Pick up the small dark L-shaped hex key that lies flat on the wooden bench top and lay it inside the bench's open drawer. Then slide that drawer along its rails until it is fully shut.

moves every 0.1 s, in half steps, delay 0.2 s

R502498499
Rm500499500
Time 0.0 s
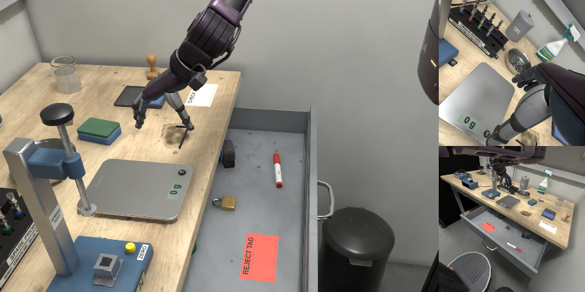C537 R468611414500600500402500518080t513490603i518589604m503590605r489590602l476588586e525547466

Ri498500500m500484499r500491501l500498501
R502500496i496500500m500463488r500464495l502480506
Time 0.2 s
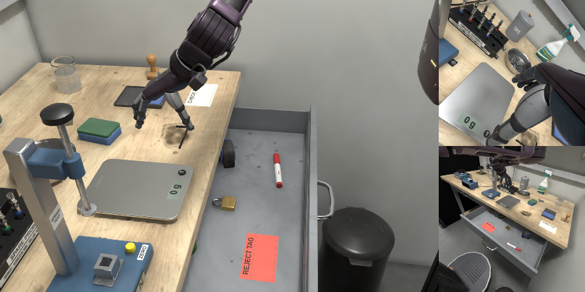C537 R468611414500600500402500518080t513490603i518589604m503590605r489590602l476588586e525547466

Ri496500500m501453468r502447473l505455497
Ri497500500m502465463r502458456l506449473
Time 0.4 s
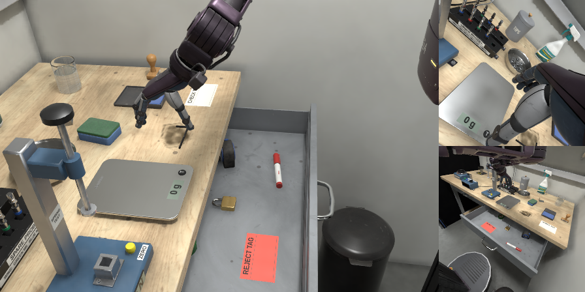C537 R468611414500600500402500518080t513490603i517589604m503579605r489584603l477586587e525547466

Rm501485474r502481463l503469461
Rl501490471
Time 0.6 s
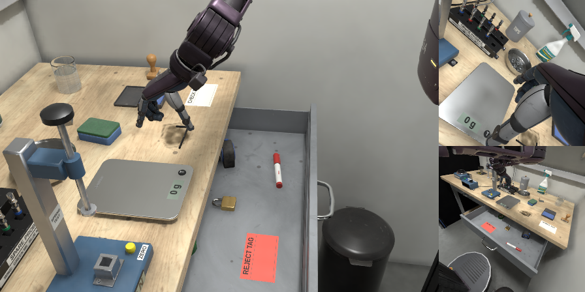C537 R468611414500600500402500518064t513490603i514589604m504544584r490542586l480553589e525547466

Rm500499495l500500487
Rm500500496r500500496l501500495
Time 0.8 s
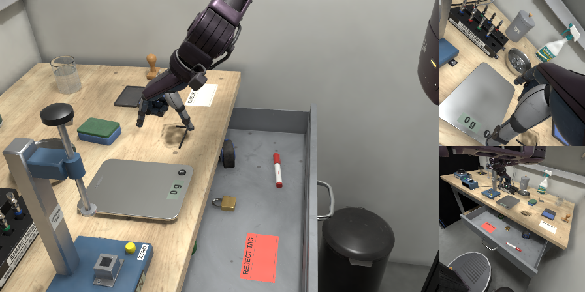C537 R468611414500600500402500518060t513490603i513589604m505537567r491533560l482532558e525547466

hold
R505502494495504496500r500500498
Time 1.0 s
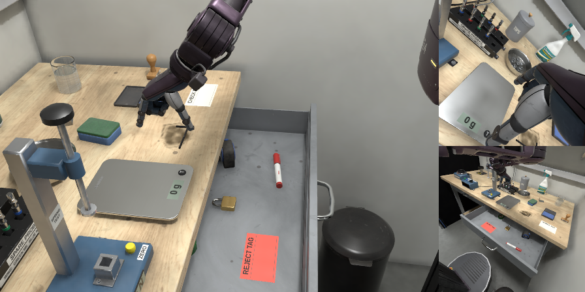C537 R468611414500600500402500518060t513489603i513589604m505536565r491533558l482532552e525547466

R512508489485508494500r500501499e501504502
R518512484476516488500e504504505
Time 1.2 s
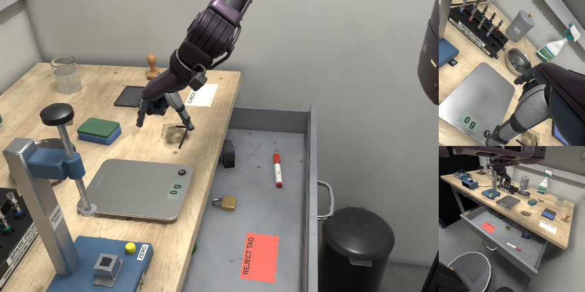C537 R468611414500600500402500518060t513489603i513589604m505536563r491533556l482532550e525547466

R523514478464522482500e505504506
R527516470455530477500e506506508
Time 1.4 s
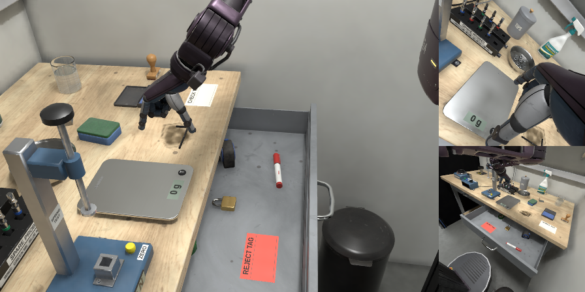C537 R469612413503600493402505521060t513489603i513589604m505537563r492534555l482532550e525547466

R532514463445540471500e508508511
R535508456438550464500e508508514
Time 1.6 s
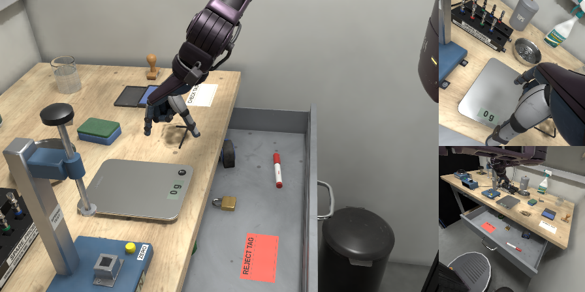C537 R472614410509597479405515528060t513489603i513589604m505536563r492534555l482532550e526548467

R529500453430558460500e512510516
R524490452423568455500e514512519
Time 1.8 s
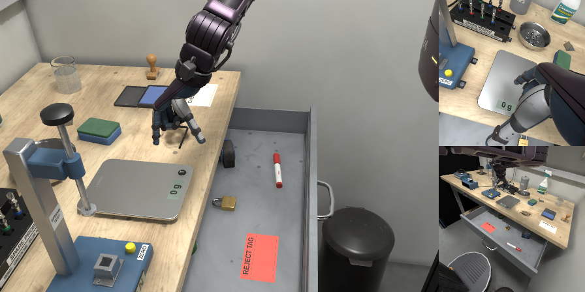C537 R475615406515590459413532538060t513489603i513589604m505536563r492534555l482532550e526549468

R513474455419578449500e513504518
R500466460414588439500e514508519
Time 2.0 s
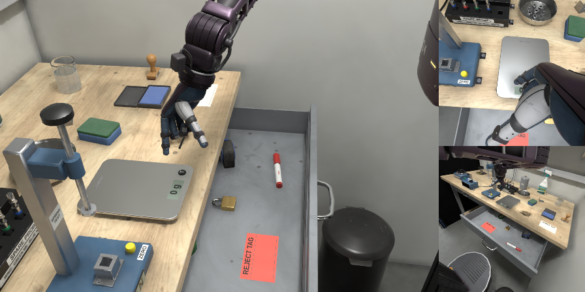C537 R478614400516574435428554544060t513489603i513589604m505536563r492534555l482532550e527550470

R483454470412594434500e518512521
R468452487411602429500e518514521
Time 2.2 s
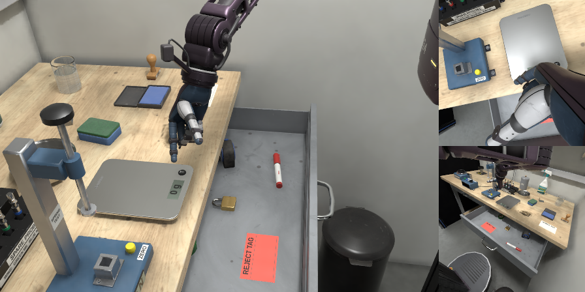C537 R479611395505549413454578542060t513489603i513589604m505536563r492534555l482532550e529550472

R453452508408606424500e524516525
R440454533406612418500e524514525
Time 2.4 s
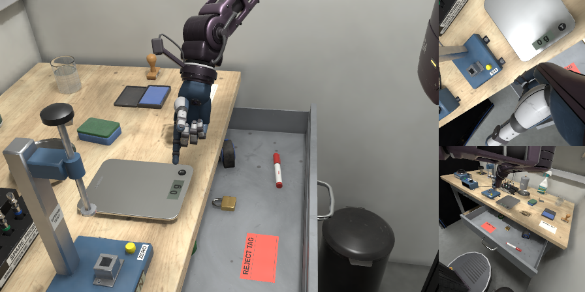C537 R476606392483522404488596524060t513489603i513589604m505536563r492534555l482532550e530551473

R432464556403614415500e526516525
R431480577402614414500e525514524
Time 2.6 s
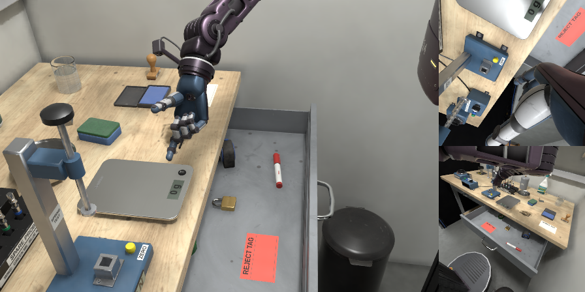C537 R469600394450502413519598491060t513489603i513589604m505536563r492534555l482532550e532553476

R435496597401614415500
R448516610403614418500
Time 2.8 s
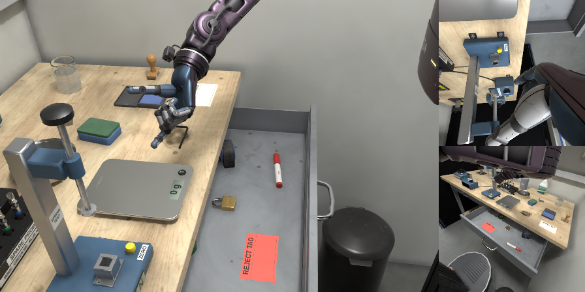C537 R461597401419497441534579449060t513489603i513589604m505536563r492534555l482532550e535554478

R460530620404614420500
R479544621406610426500
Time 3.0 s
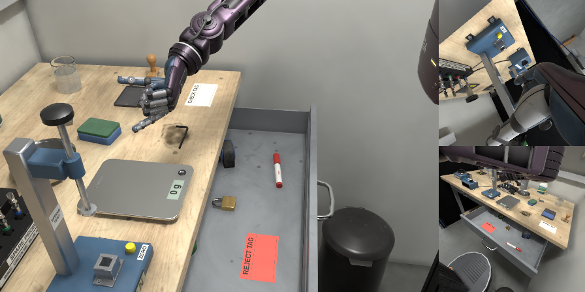C537 R453597413403511477526545414060t513489603i513589604m505536563r492534555l482532550e537555480

R499554618411606432500
R516560611417604437500
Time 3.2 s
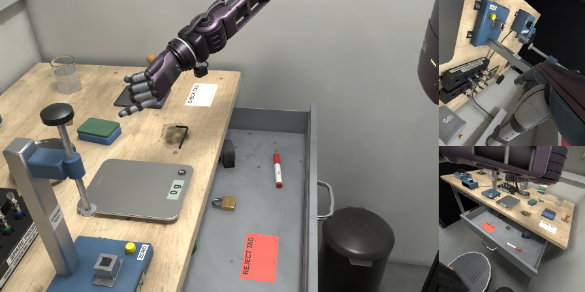C537 R449602427407536508495510401060t513489603i513589604m505536563r492534555l482532550e539556482

R528562600422602443500
R538562587431594449500e521506514
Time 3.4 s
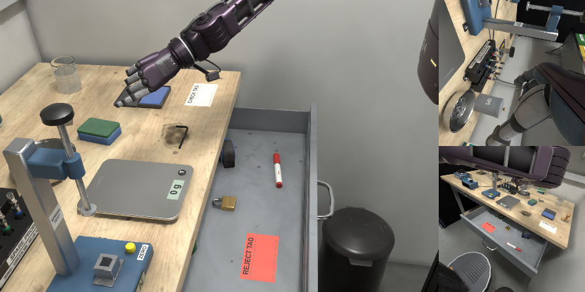C537 R450609440425562524459486410060t513489603i513589604m505536563r492534555l482532550e542557484

R545558573439588456500e517502512
R549550561447580460500e517498512
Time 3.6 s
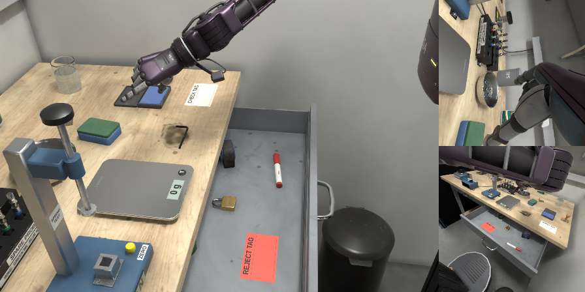C537 R454616450449582527427476436060t513489603i513589604m505536563r492534555l482532550e544558486

R549544545456570465500e514502509
R547536535464560469500e510502507
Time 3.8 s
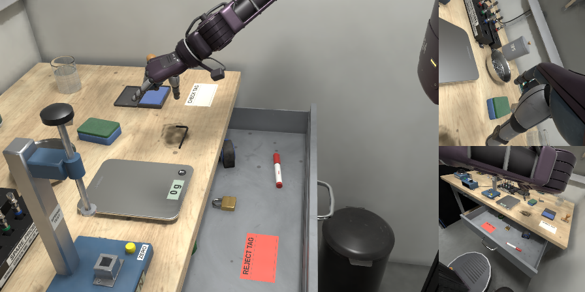C537 R459622458471593521408479466060t513489603i513589604m505536563r492534555l482532550e546558487

R538526524472548476500e509502506
R529518515480538483500e505504504
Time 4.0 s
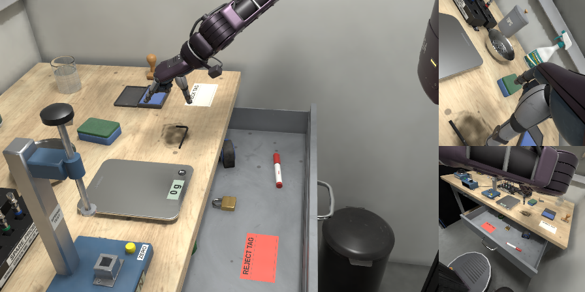C537 R464627462486598512401487491060t513489603i513589604m505536563r492534555l482532550e547559488

R520512510489526488500e505498504
R512506503495512494500e501500502
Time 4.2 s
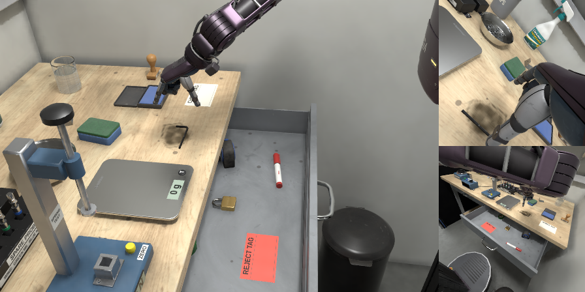C537 R468630464496600504400495508060t513489603i513589604m505536563r492534555l482532550e548559489

hold
hold
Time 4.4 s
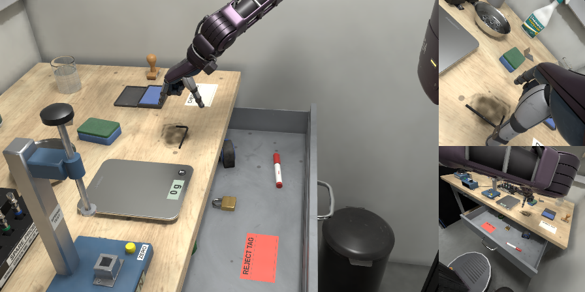C537 R470631465499600500401499516060t513489603i513589604m505536563r492534555l482532550e549559489

R502498499500500500500
hold
Rt500503501i500497501
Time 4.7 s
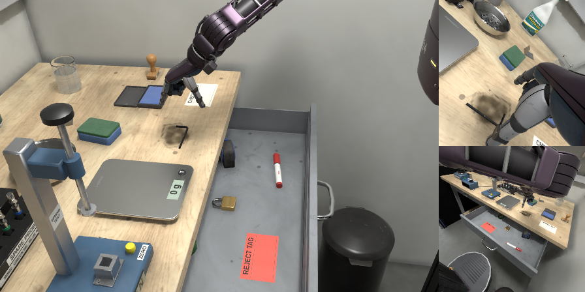C537 R470631465500600500401500517060t513489603i513589604m505536563r492534555l482532550e549559489

R502506499t500509500i500490499
R500514500t500511496i500489496
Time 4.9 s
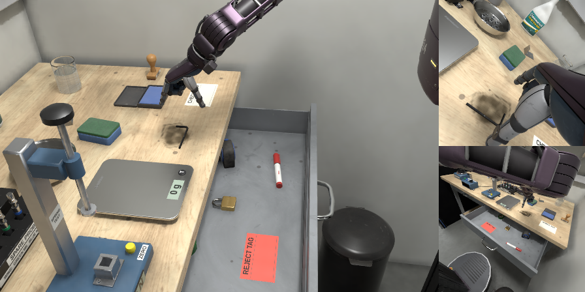C537 R470631466500600500401500517060t513489603i513589604m505536563r492534555l482532550e549559489

R501520502t500511492i500487488
R501520502t500512487i500489488
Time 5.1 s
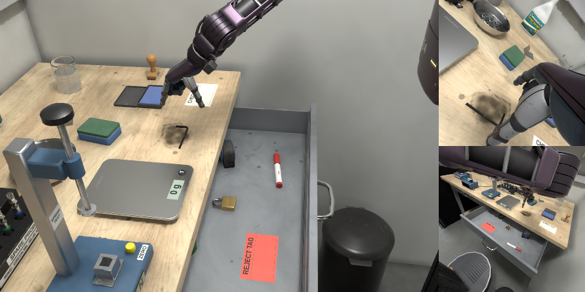C537 R470631466500600500401500517054t513493604i513584605m505536563r492534555l482532550e549559489

R501520502t500512490i500490492
R500520503t501511494i501490497
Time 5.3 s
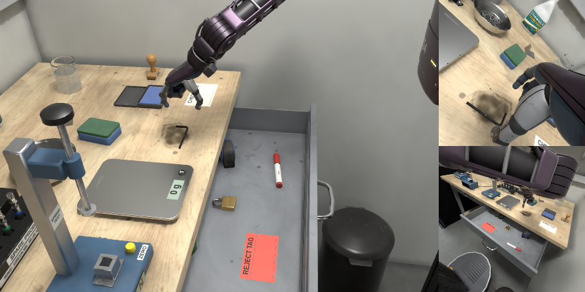C537 R470633466500600500401500517041t513502600i513575600m505536563r492534555l482532550e549560489

R500522503t501510498i501489500
R501520502i500498499
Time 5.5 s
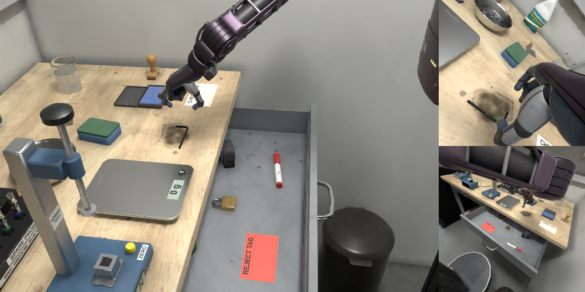C537 R470636466500600500401500517030t513510593i513567592m505536563r492534555l482532550e548562488

R501520502t500509498i501493497m500500498r500500499l500501499
R501520502t500503500i500497500m501500500r500500501l500501500
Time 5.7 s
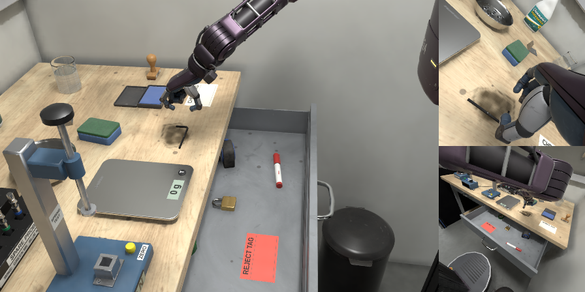C537 R470638467500600500401500517020t514516591i514561592m505536563r492534555l482532550e548563488

R500520503t500502499i501493498m501500500r500500499
R500520503t500495500i500499501m500500501r500500501
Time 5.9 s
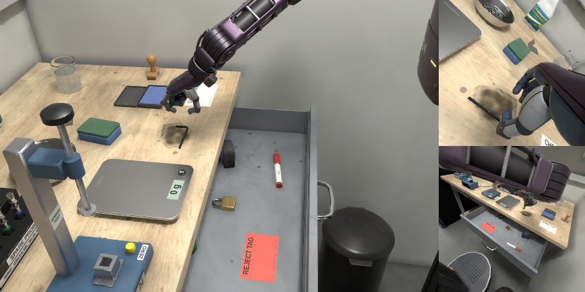C537 R470640467500600500401500517015t514520590i514559591m505537562r492534555l482533550e548564487

R500520503t500501499i500497499
R501520502t501512496i502489496m500500498r500500498l500500498
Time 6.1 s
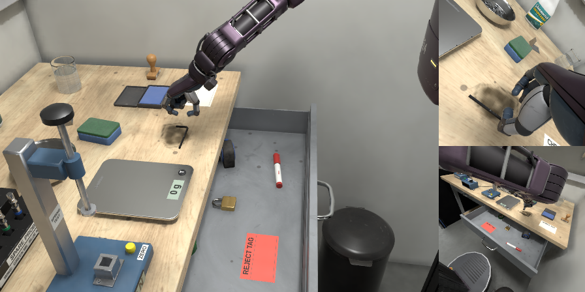C537 R470642468500600500401500517011t514522590i515555591m506536562r492534555l482533550e548565486

R500518503t501502500i500500501m500501500r500499500l500499500
R501520502t500498501i499505502m500500501r500500501
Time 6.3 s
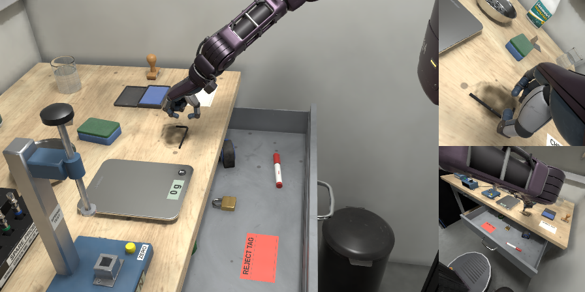C537 R470645468500600500401500517012t514520590i515554590m505536562r492534556l482533550e547567486

R501520502500502500500t500495502r500500501
R501520502
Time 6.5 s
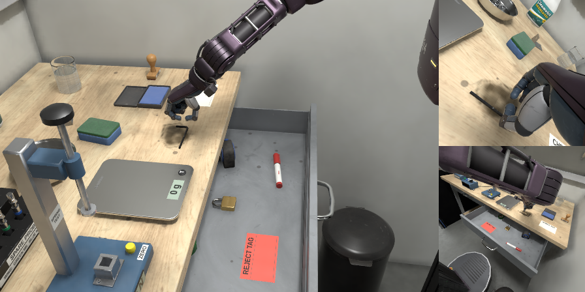C537 R470647469500600500401500517002t514528588i516548589m505537561r492534554l482533549e547568485

R501520502t500500501
R501522502
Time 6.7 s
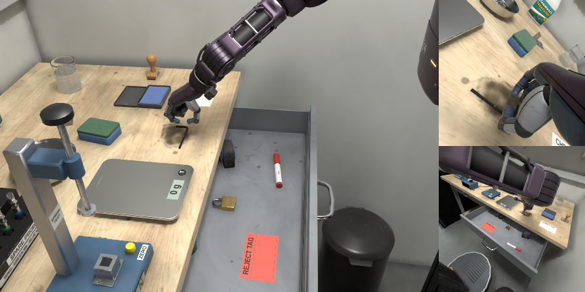C537 R470649469500600500401500517010t514523590i515555591m505536562r492534556l482532550e547569484

R502520499
R500520497
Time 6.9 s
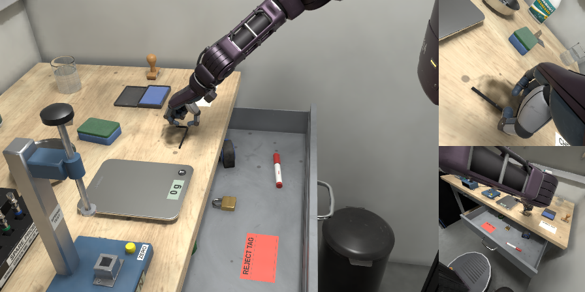C537 R470651470500600500402500518010t514523590i514556591m505536563r492534555l482532550e546571483

R502520499
R502520499e492508489
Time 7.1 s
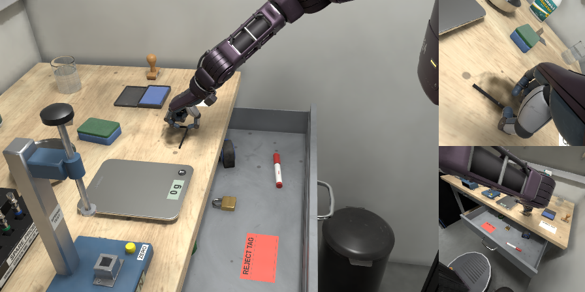C537 R470654470500600500402500518010t514523591i514556591m505536563r492534555l482532550e546572482

R500520497
R500520497
